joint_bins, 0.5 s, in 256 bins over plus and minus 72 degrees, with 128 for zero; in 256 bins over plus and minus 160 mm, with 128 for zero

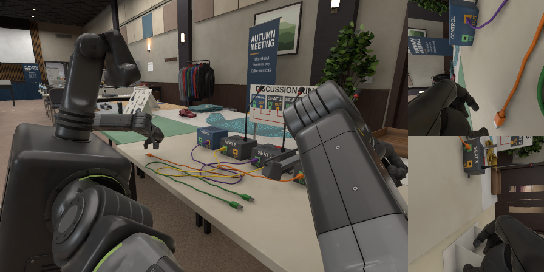R joints 156 89 -106 127 69 -82 -6, 471 -438 163, 31 -60 -74, 89 46 0, 18, tips 15 24 124, 15 71 126, 6 43 74, -10 40 66, -21 39 60. L joints 129 81 -108 129 38 -97 37, 473 474 53, -6 70 -71, -99 -15 -6, 18, tips 15 -24 125, 15 -70 125, 7 -44 73, -10 -40 66, -22 -39 60. Torso joints 109. Base. Camera 33 -520 365, 59 77 -24, 80 -61 0

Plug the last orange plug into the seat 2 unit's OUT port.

128 128 128 128 128 128 128 48 128 128 128 128 128 128 128 128 128 128 128 128 128 128 128 121 127 124 129 120 128 136 48 128 128 128 128 128 128 128 128 128 128 128 128 128 128 128 128 128 128 128
